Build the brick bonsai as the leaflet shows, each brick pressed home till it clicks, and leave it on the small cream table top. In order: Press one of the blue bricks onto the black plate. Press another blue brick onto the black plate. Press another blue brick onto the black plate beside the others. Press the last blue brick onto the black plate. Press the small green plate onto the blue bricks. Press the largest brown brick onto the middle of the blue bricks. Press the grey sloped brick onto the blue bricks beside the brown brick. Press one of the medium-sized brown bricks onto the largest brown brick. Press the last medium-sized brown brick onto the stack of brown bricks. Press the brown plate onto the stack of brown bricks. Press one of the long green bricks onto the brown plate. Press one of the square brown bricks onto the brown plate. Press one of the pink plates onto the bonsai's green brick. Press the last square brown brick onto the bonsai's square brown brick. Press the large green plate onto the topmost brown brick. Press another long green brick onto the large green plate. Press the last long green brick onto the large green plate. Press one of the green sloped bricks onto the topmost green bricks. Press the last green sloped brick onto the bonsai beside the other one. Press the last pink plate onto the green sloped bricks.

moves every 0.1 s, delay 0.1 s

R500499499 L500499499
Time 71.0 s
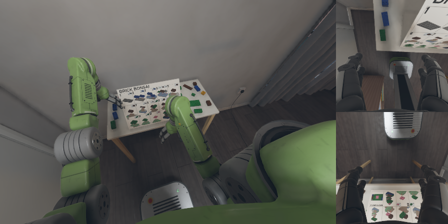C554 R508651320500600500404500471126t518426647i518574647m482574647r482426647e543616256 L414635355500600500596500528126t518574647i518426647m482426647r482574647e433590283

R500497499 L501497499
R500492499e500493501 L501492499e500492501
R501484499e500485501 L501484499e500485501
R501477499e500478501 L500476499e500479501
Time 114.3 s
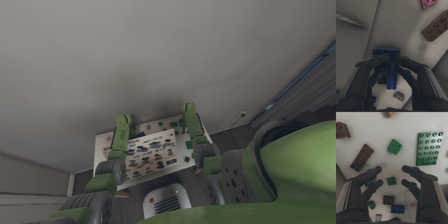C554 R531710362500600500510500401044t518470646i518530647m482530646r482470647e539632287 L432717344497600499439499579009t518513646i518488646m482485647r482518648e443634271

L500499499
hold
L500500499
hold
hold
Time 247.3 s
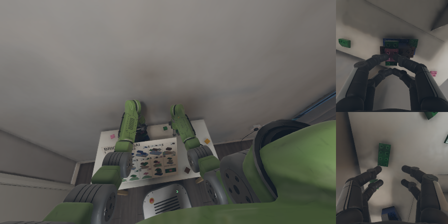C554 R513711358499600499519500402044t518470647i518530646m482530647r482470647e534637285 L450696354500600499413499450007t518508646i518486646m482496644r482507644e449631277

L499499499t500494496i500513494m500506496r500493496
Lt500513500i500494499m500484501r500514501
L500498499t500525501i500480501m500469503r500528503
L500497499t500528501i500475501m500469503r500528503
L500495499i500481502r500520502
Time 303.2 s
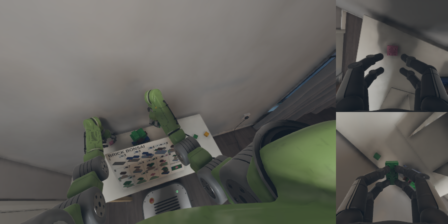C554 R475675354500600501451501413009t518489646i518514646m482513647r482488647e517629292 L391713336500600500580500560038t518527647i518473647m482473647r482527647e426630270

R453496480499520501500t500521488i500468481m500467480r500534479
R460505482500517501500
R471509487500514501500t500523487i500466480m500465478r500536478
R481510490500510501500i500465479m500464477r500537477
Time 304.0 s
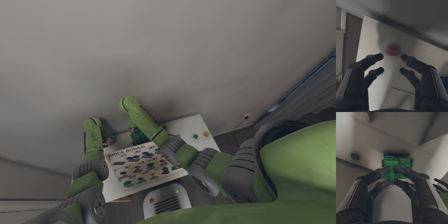C554 R450679344500600501423500436009t518489646i518514646m482513647r482488647e506628291 L391713336500600500580500560038t518527647i518473647m482473647r482527647e426630270

hold
R501500499
L501499499
hold
hold
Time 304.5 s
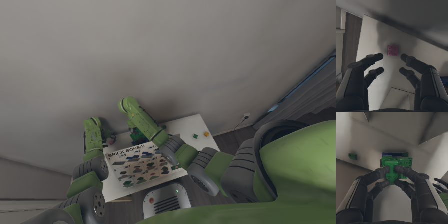C554 R450680344500600501423500436009t518489646i518514646m482513647r482488647e506628291 L391714336500600500580500560038t518527647i518473647m482473647r482527647e426630270

hold
hold
R502499499
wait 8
R502500499
R502502499500501501500
R502504499
R502505499
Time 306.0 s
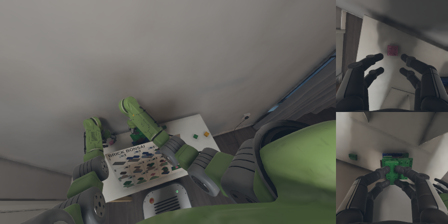C554 R450680344499600501423499437009t518489646i518514646m482513647r482488647e507629291 L391714336500600500580500560038t518527647i518473647m482473647r482527647e426630270

R501505499
R501505499
R500505499
R501504499
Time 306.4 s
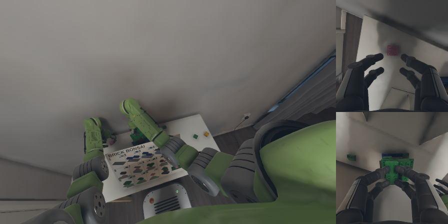C554 R450683344499600501423500437009t518489646i518514646m482513647r482488647e507629290 L391714336500600500580500560038t518527647i518473647m482473647r482527647e426630270

R501504499
R502505499
R502505499
R502505498
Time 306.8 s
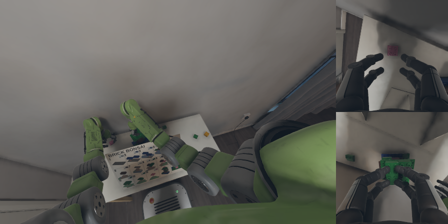C554 R450685344499600501423500437009t518489646i518514646m482513647r482488647e507629290 L391714336500600500580500560038t518527647i518473647m482473647r482527647e426630270

R503507498
R503509497
R504510497
R504512496
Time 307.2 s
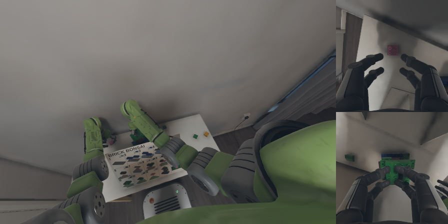C554 R450685344498600501423500437009t518489645i518514646m482513647r482488647e507630291 L391714337500600500580500560038t518527647i518473647m482473647r482527647e426630271

R505514496
R505516495
R506518495
R506520494498500499500
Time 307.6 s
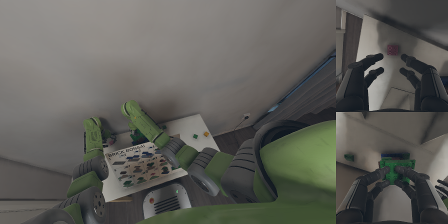C554 R450686345497600502423499437009t518489645i518514646m482513647r482488647e507630291 L391714337500600500580500560038t518527647i518473647m482473647r482527647e425630272

R507522494
R500500501500500500500
R500499500499500499500
hold
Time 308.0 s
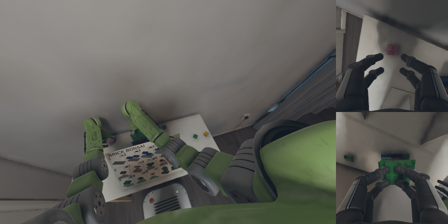C554 R450686345498600501423499437009t518489645i518514646m482513647r482488647e507630291 L391714337500600500580500560038t518527647i518473647m482473647r482527647e426630272

hold
hold
hold
R502499498
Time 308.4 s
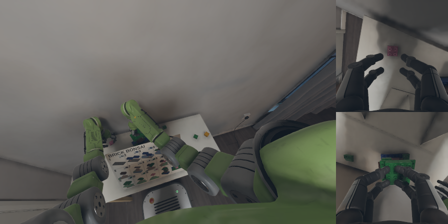C554 R450686344498600501423499437009t518489645i518514646m482513647r482488647e507630290 L391713336500600500580500560038t518527647i518473647m482473647r482527647e426630270

hold
R501499500500500499500
hold
R501498499500500500500
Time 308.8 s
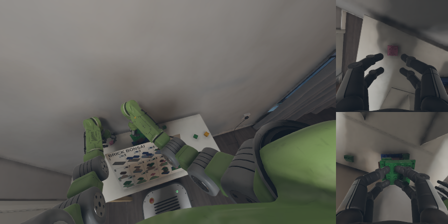C554 R450686344499600500422499437009t518489645i518514646m482513647r482488647e507630290 L391714336500600500580500560038t518527647i518473647m482473647r482527647e426630270

R502499499
hold
hold
hold
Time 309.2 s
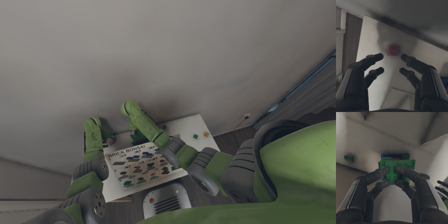C554 R450686344499600500422499437009t518489645i518514646m482513647r482488647e507630290 L391714336500600500580500560038t518527647i518473647m482473647r482527647e426630270

R501498500t501526485i500462476m500461474r500539473
R501497499t501517492i500472486m500472484r500528484
R501497499t500503499i500490497m500491496r500509496
R501497499t500495502i500501501m500503500r500497500
R501495499t500494502i500503501m500504500r500495500
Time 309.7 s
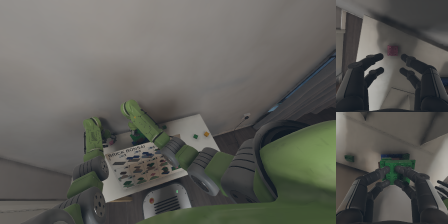C554 R450685344499600500422499437010t518489645i518514646m482513647r482487647e507630290 L391714336500600500580500560038t518527647i518473647m482473647r482527647e426630270

R501493499t501494501m500505500r500495500
R502490499t500497500i500503500m500503500r500497500
R502487499i500501500
R501490499t500501500
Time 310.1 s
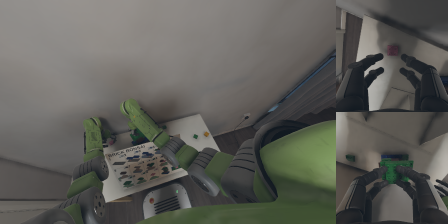C554 R450682344499600500422499437018t518483647i518517647m482517647r482483647e507629290 L391714336500600500580500560038t518527647i518473647m482473647r482527647e426630270

hold
hold
hold
R508497507501500501500t500497500i500502500m500503500r500498500
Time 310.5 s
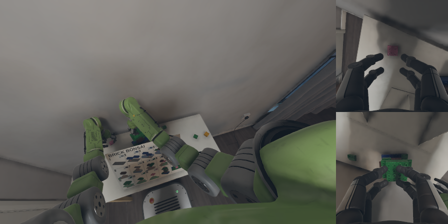C554 R450680344499600500422499437017t518484647i518517647m482517646r482483647e507629290 L391714336500600500580500560038t518527647i518473647m482473647r482527647e426630270

R515496515502500502500t500491500i500508500m500508500r500492500
R528496524503502502500t500486500i500513500m500513500r500487500
R540500531503504502500t500483500i500517500m500517500r500483500
R548509535503507502500i500514500
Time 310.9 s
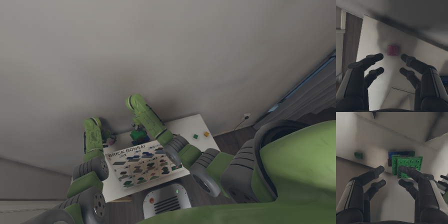C554 R461680354496600504421499439042t518470647i518528647m482528647r482472647e513630293 L391714336500600500580500560038t518527647i518473647m482473647r482527647e426630270

R550519537503510502500
R549531536503511501500r500496500
R544538534504511501500
R537541529504509501500m500501500
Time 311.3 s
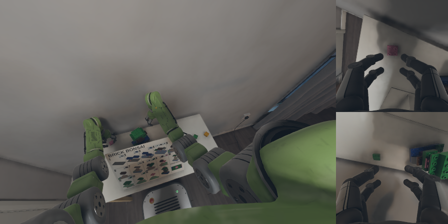C554 R480692369495600508413499452057t518464647i518536647m482536646r482464647e521633296 L391714336500600500580500560038t518527647i518473647m482473647r482527647e426630270

R528540523504507501500
R518535515503504501500
R511528508503501501500
R506519504
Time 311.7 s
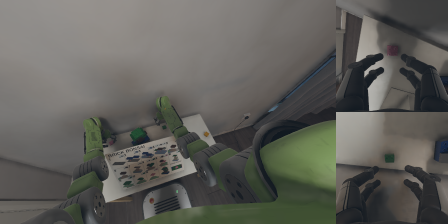C554 R489707377494599512410500457057t518464647i518537647m482536646r482464647e524633299 L391714336500600500580500560038t518527647i518473647m482473647r482527647e426630270

R502513500
R500507500
R500505499
hold
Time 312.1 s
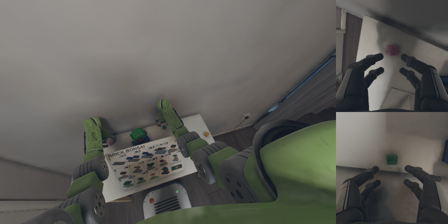C554 R490711378494599513410500457057t518464647i518537647m482536646r482464647e524633300 L391714336500600500580500560038t518527647i518473647m482473647r482527647e426630270

hold
hold
R501506498t500505500i500495500m500495500r500505500
R501513498500501500500
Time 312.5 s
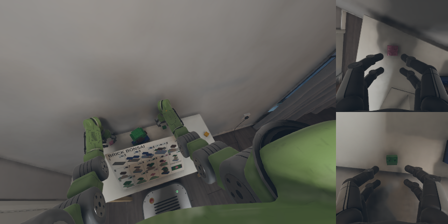C554 R490713377494599513410500457056t518464647i518536647m482536646r482464647e524633300 L391714336500600500580500560038t518527647i518473647m482473647r482527647e426630270

R501517498t500505500i500495500m500495500r500505500
R500517499t500501500i500498500m500499500r500501500
R500517499t500509498i500488497m500488498r500512498
R500514499t500502500i500497500m500498500r500502500
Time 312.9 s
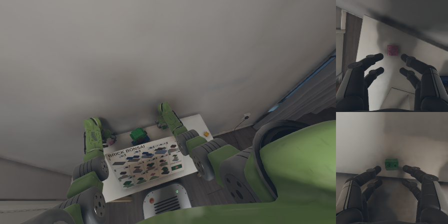C554 R490720377494599513409500458044t518470647i518530647m482530646r482470646e523632302 L391714336500600500580500560038t518527647i518473647m482473647r482527647e426630270

R501508499t500507498i500490498m500491498r500510498
Rt500498501i500503501m500503501r500497501
hold
hold
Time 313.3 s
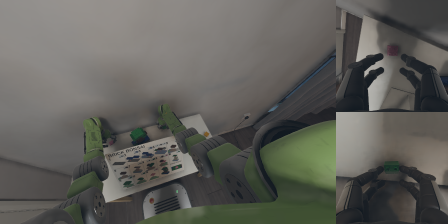C554 R490723377494599513409500458038t518473646i518526646m482527646r482473646e522631303 L391714336500600500580500560038t518527647i518473647m482473647r482527647e426630270

Rt500505500i500494500m500495500r500506500
R500500499t500511500i500488500m500488500r500512500
Rt500512500m500488500r500512500
hold
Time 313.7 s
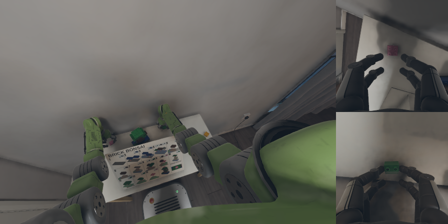C554 R489723377494599513409500458028t518478647i518522647m482519647r482481647e522631304 L391714336500600500580500560038t518527647i518473647m482473647r482527647e426630270

Rt500510496i500484494m500488495r500513495
Rt500521489i500468483m500475486r500526485
Rt500529484i500457474m500467478r500534477
R501499499i500459476m500476484r500524484
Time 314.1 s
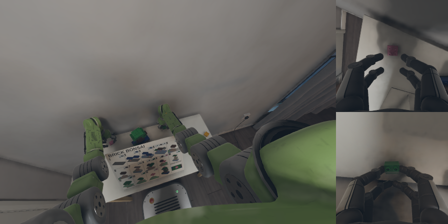C554 R490723377494599513409500458025t518479646i518520646m482506640r482495640e522631303 L391714336500600500580500560038t518527647i518473647m482473647r482527647e426630270

Rt500532484i500457476m500475485r500524485
Rm500476486r500524486
hold
hold
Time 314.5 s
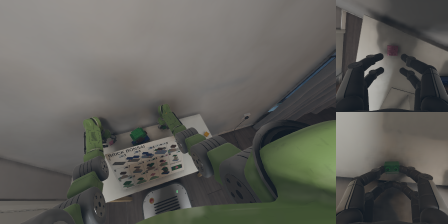C554 R490723377494599513409500458025t518480646i518521646m482505641r482496641e522631303 L391714336500600500580500560038t518527647i518473647m482473647r482527647e426630270

R500492498500498500500
R498482496500494500500
R493470492500486500500
R488461487500479500500
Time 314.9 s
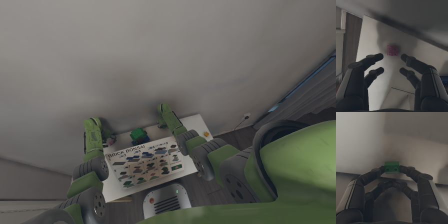C554 R488716376493599512414500449025t518480646i518521646m482506641r482496641e524633299 L391714336500600500580500560038t518527647i518473647m482473647r482527647e426630270

R482454483500473500500
R477451480500469500500
R473452478500467500500
R470455477500467500500
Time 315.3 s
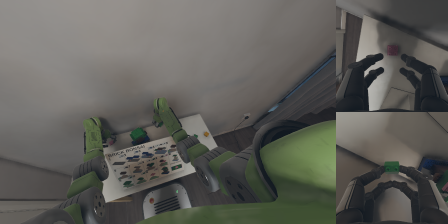C554 R479696368488599509443501418025t518480646i518521646m482506641r482496641e523635294 L391714336500600500580500560038t518527647i518473647m482473647r482527647e426630270

R467459476499466500500
R465464475499465499500
R464469473500464500500
R463474472500464500500
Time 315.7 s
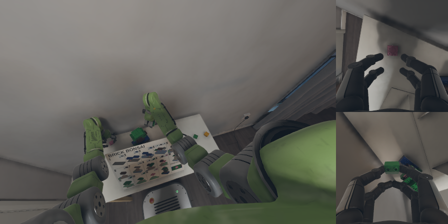C554 R464681357486599503491502400025t518480646i518521646m482506641r482496641e517632293 L391714336500600500580500560038t518527647i518473647m482473647r482527647e426630270

R463483470499465500500
R463490469499465500500
R467499470500468500500
R473504474500473501500
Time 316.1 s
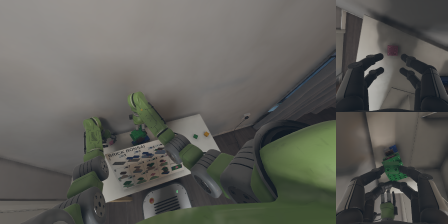C554 R448677345487599495540501408025t518480646i518521646m482506641r482496641e509627292 L391714336500600500580500560038t518527647i518473647m482473647r482527647e426630270

R481508479500479501500
R488508485500485501500
R493507490500490500500
R497505493500494500500
